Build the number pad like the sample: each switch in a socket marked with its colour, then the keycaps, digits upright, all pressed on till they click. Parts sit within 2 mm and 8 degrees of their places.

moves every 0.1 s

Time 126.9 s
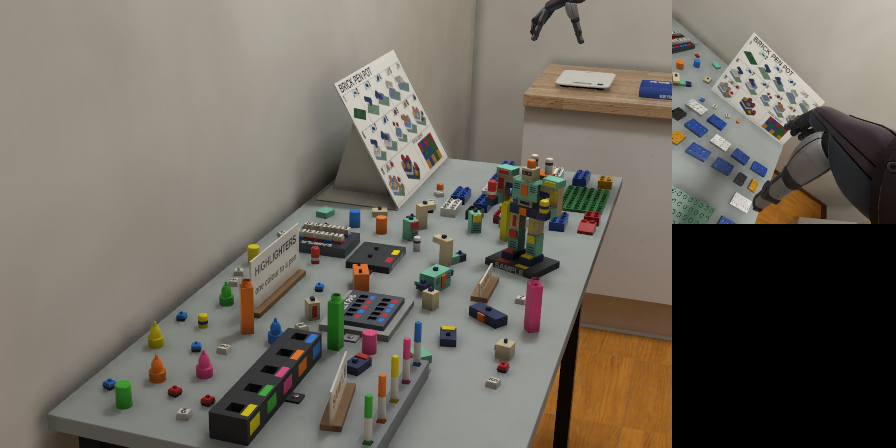C520 R621598806500600500408500539080t513490603i518589604m503590605r489590602l476588586e706531802

R500500499
Rm500499500
Ri498500500m500484499r500491501l500498501
Ri496500500m500463488r500464495l502480506
Ri496500500m501453468r502446473l505455497
R500499498i497500500m502464463r502457456l506448473
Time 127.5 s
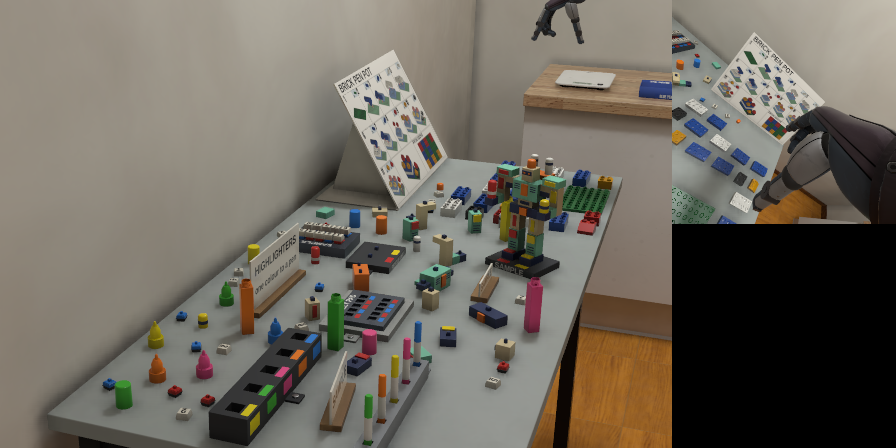C520 R621599806500600500408500539064t513490603i514589604m504545584r490543587l480554589e706531802

Rm501484473l504467460
hold
Rm500499495l500500488
Rt500501500i500499500m500500496r500500496l500501496
R509500502501502500500t500512501i500489501
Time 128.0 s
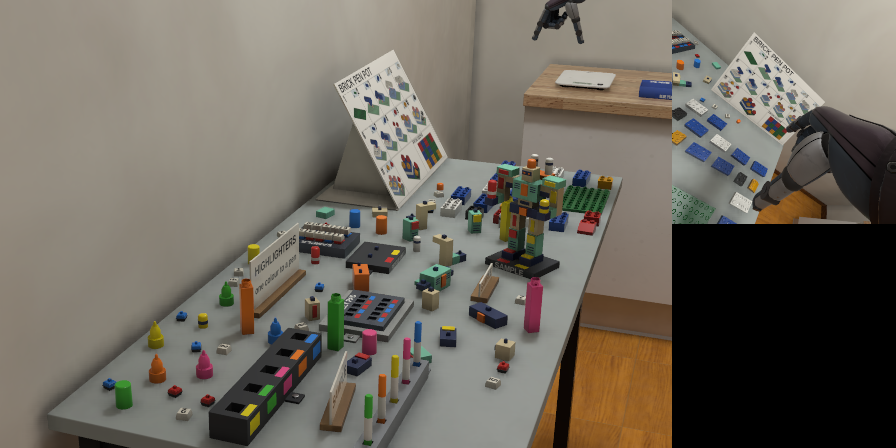C520 R622598806500600500408500539059t513491603i513587604m505536563r491533558l482532551e706531802

R522500506502504499500t500514501i500486501
R531500508503505499500t500514501i500485501
R532501508503506499500t500512500i500487500e538557500
R529503506503505498500t500513500i500487500e534588495
R528504506503505498500t500513500i500488500e522589488
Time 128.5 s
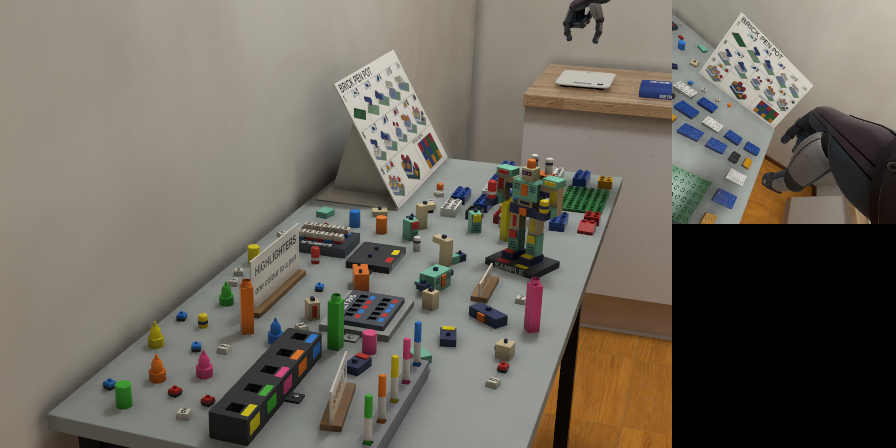C520 R636599810501600504412499547029t513510605i513567605m505537563r491533556l482533550e723555801

R536508508504506497500t500510500i500495500e524569480
R547511512505509496500t500503500i500495500e533544475
R552513514505510496500t501511498i501485497m500500499r500500498l500500499e539525473
R553515515505510496500t500502500i500498500m501500500r500500499e539512473
R552517515505510496500t501518495i502484495m500500499r500501498e539504472
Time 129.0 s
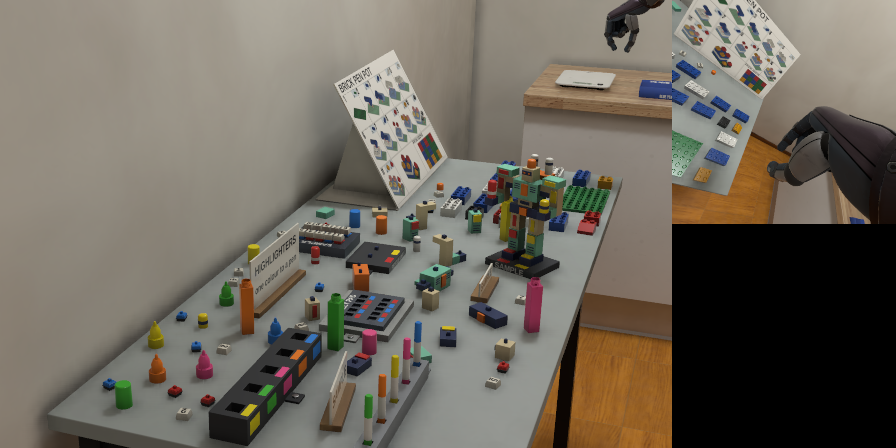C520 R662606817508599511420499560009t513523604i514554604m505536562r491533555l482533550e739578789

R549519515505509496500t499497500i499506501m500500501r500500501l501500500e535506470
R547522514504509496500t499495501r500500501e529511469
R546524513504509496500
R546526513504508496500e519518467
R545528513504508496500e516517467
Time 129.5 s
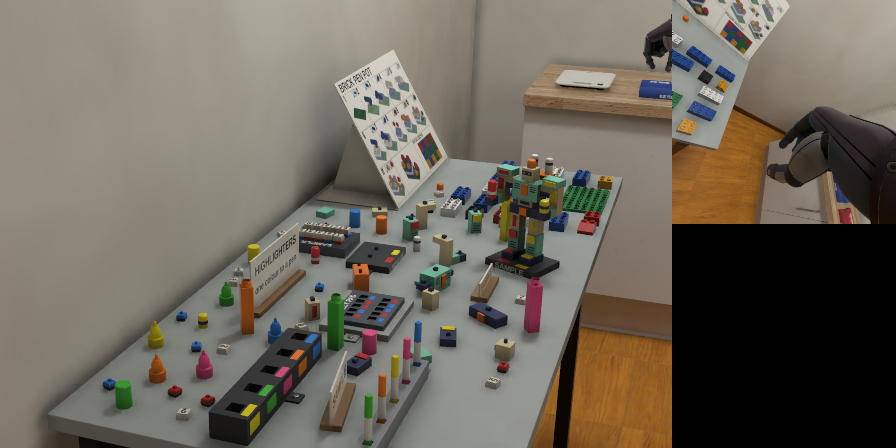C520 R687618825516597516430499572014t512521605i513558605m505536563r491534556l482533550e754585772

R543529513503508496500
R540529512503508496500e508515473
R533525509503507496500e502520476
R523519506502505497500e499516483
R511510503
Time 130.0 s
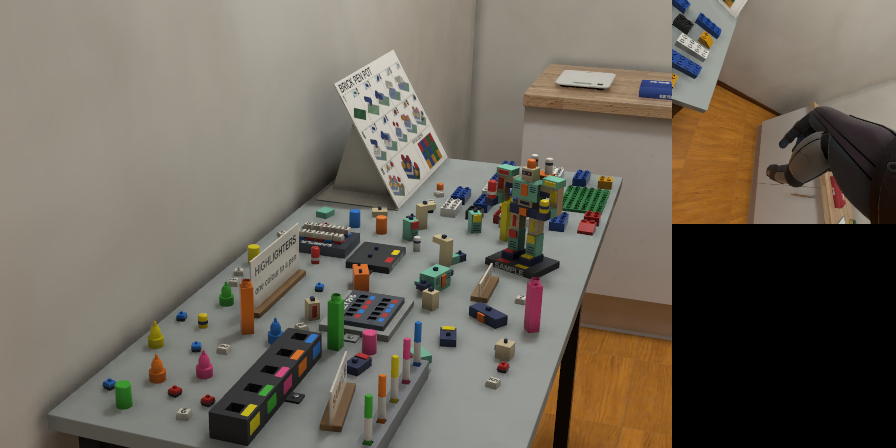C520 R705631830523596518439500579014t512520605i513558605m505536563r491534556l482533550e757593758

hold
hold
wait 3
R497499499
hold
hold
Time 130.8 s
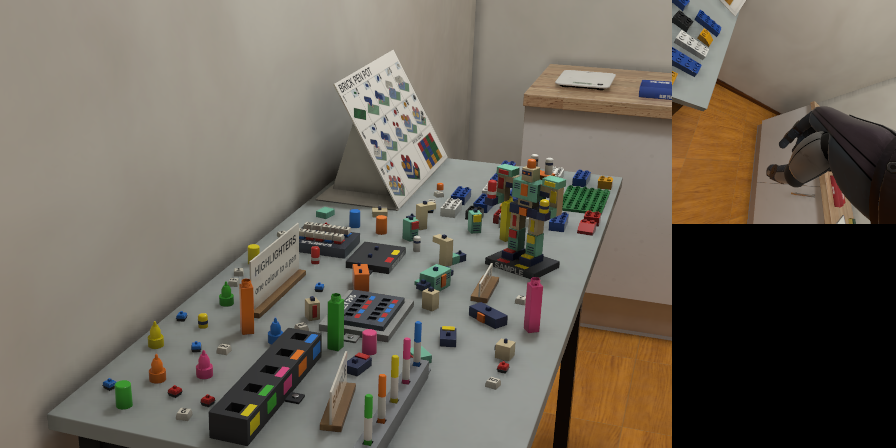C520 R705631830523596518439500579014t512520605i513558605m505536563r491534556l482533550e757593758

hold
B501500503
B504501510
B508503521
R497499500 B512505532
B516507543
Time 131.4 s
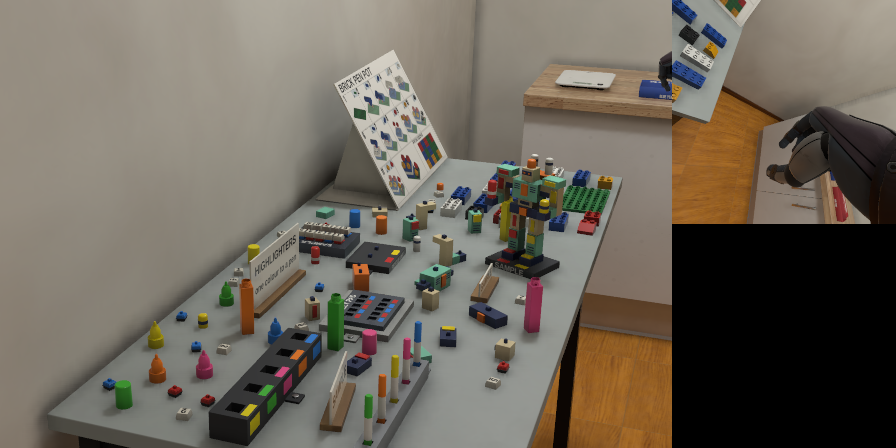C520 R697631831522596519436500577014t512520605i513558605m505536563r491534556l482533550e750593761

B519509552
B522510560
B524511566
B526512572
B527512576
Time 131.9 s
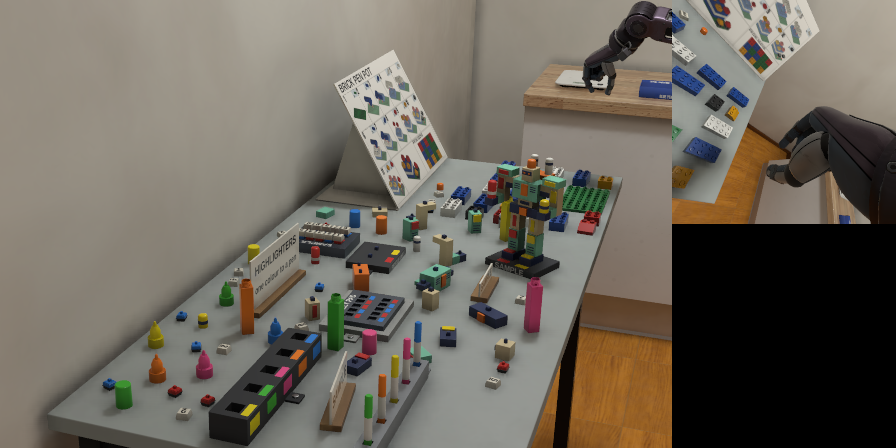C520 R647631824517596524419500559014t512520605i513558605m505536563r491534556l482533550e717593770

B528513579
B529513580
B529513578
B527513575
B525512571
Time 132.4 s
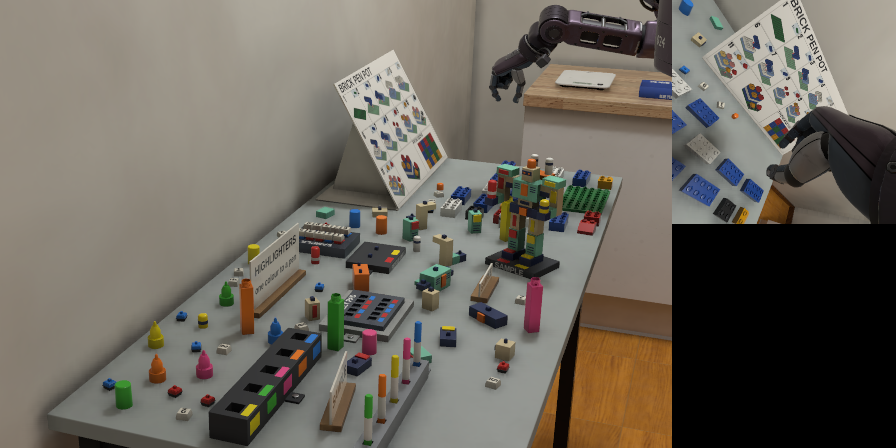C520 R596631804511596527406500535014t512520605i513558605m505536563r491534556l482533550e675593769

B524511566
B521509558
B518508550
B515506541
B511505530
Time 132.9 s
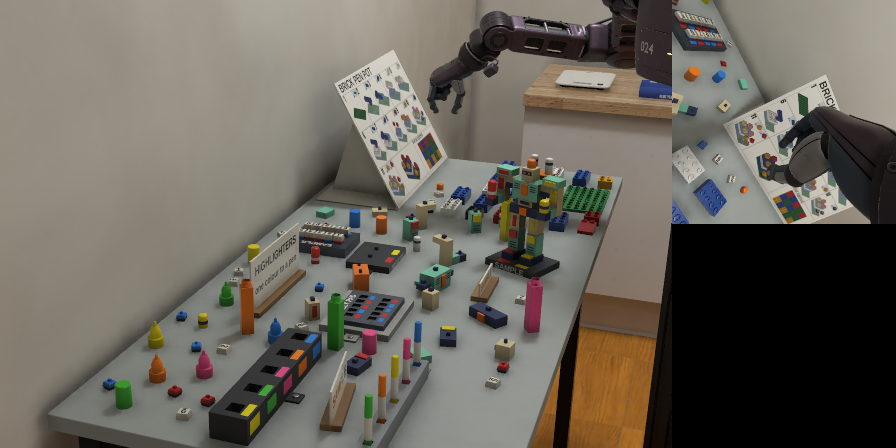C520 R559631777504596529401500514014t512520605i513558605m505536563r491534556l482533550e646593762

B507503520
hold
hold
hold
hold
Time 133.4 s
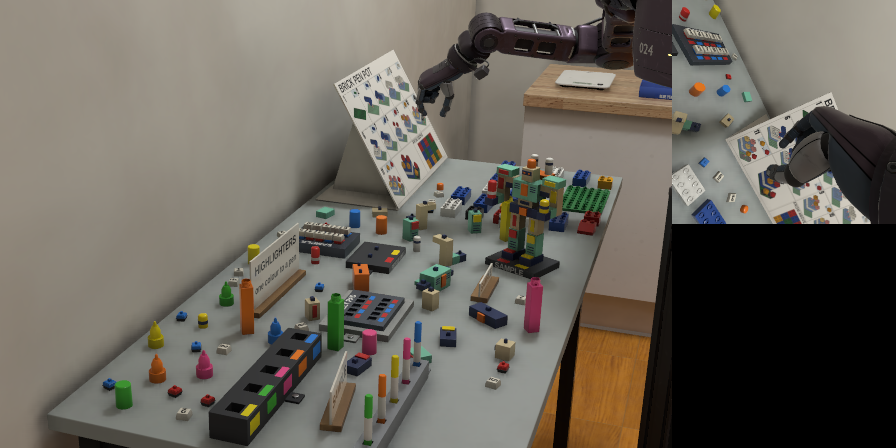C520 R552631770503596529400500509014t512520605i513558605m505536563r491534556l482533550e641593760

hold
hold
hold
hold
hold
R500503499e499503500
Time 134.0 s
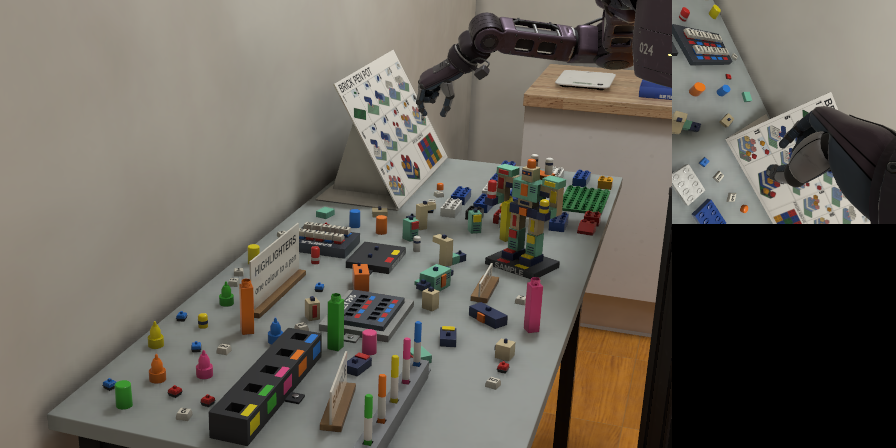C520 R552631770503596529400500509014t512520605i513558605m505536563r491534556l482533550e641593760

R500508498e499509500
R499515498e499516500
R499521499e499520500
R499526499e500523499
R500525499e500523499
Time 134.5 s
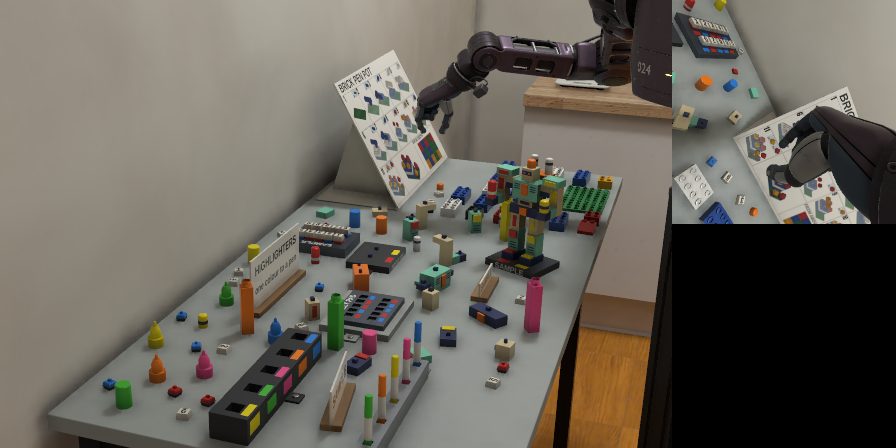C520 R552642770503596529400500509014t512520605i513558605m505536563r491534556l482533550e641602759

R500522499e500522500
R500521498e500521500
R500519498e500520501
R500521498e500521500
R500521499e499521500
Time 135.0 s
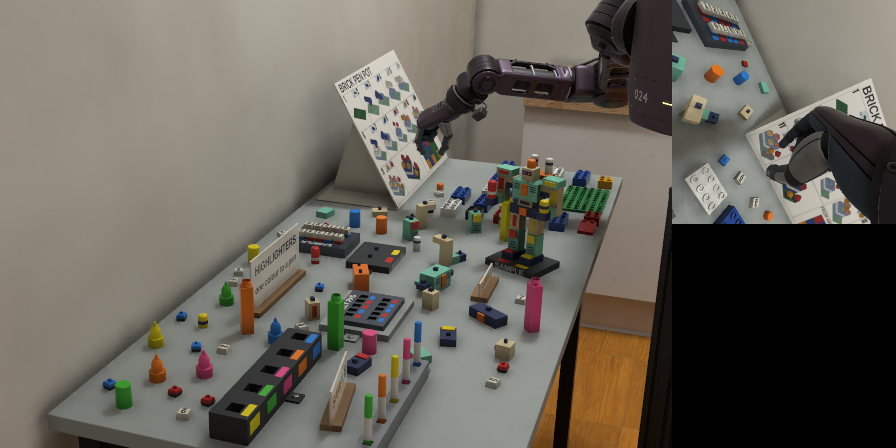C520 R552653770503596529400500509014t512520605i513558605m505536563r491534556l482533550e641613759

R500520499e499521500
R499520499e499521501
R499521499e499522501
R500522499e500522500
R500520499e500521500
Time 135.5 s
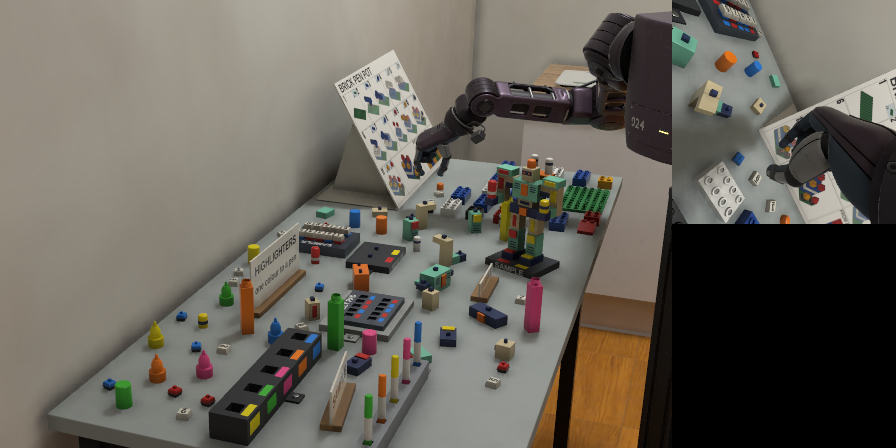C520 R552665770503596529400500509014t512520605i513558605m505536563r491534556l482533550e641625759

R500515498e499519501
R500508498e499512502
hold
hold
R499500499
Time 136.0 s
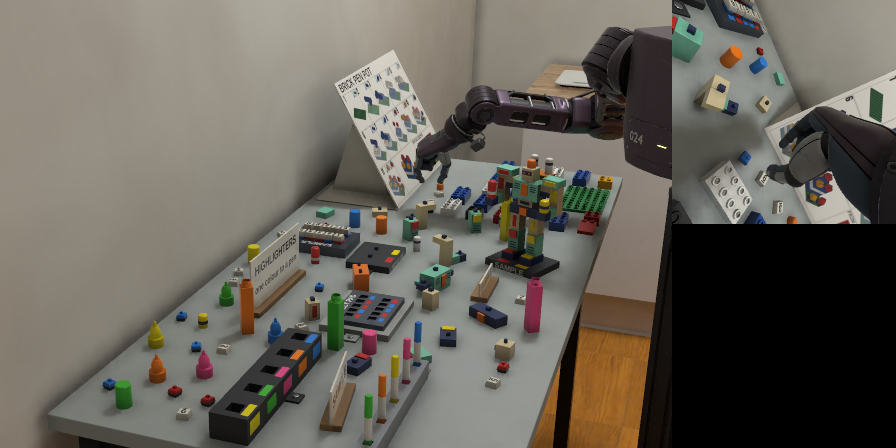C520 R553667770503596529400500509014t512520605i513558605m505536563r491534556l482533550e641630760

hold
hold
R500504498
R500508497
R500506498
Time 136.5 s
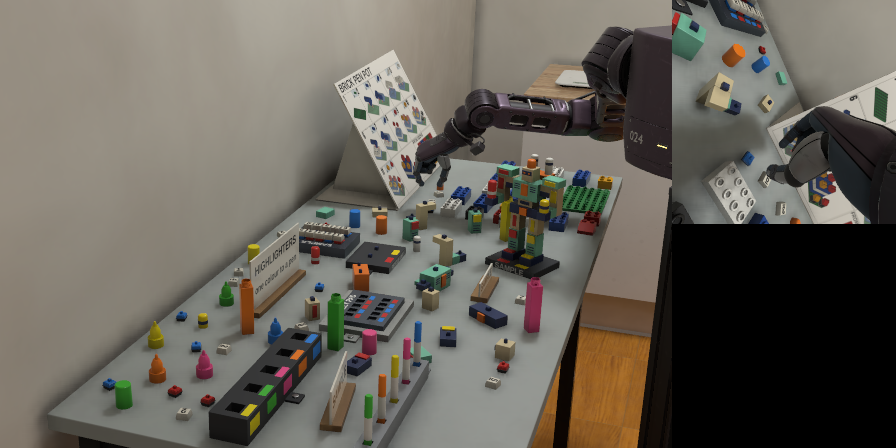C520 R552670770503596529400500509014t512520605i513558605m505536563r491534556l482533550e641631759

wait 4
R500501499
hold
hold
hold
R496495493499492500500e499497502
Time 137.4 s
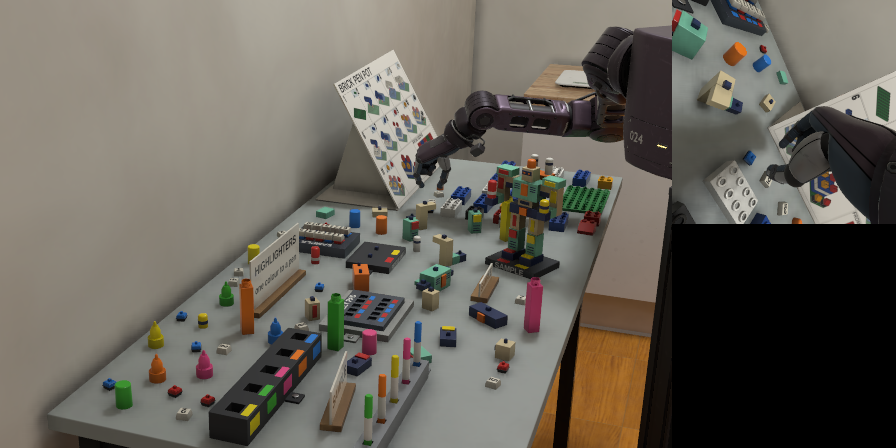C520 R552670770503596529400500509014t512520605i513558605m505536563r491534556l482533550e641631759

R491491486498483500500e496498502
R486490480496477500500e491493507
R484492478496474500500e487493508
R486496481497477499500e487498504
R490498486497483499500e489500502
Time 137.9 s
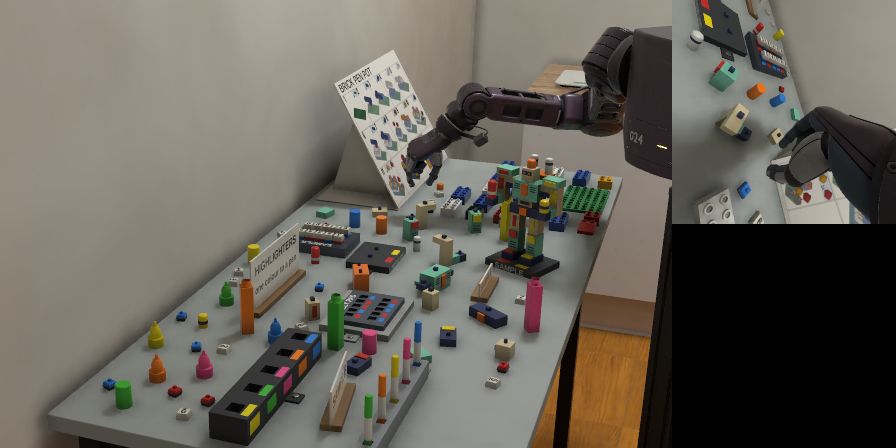C520 R546666762494597524403500474014t512520605i513558605m505536563r491534556l482533550e636629761

R495500492498491500500e494499502
R498500496
hold
hold
B499500499
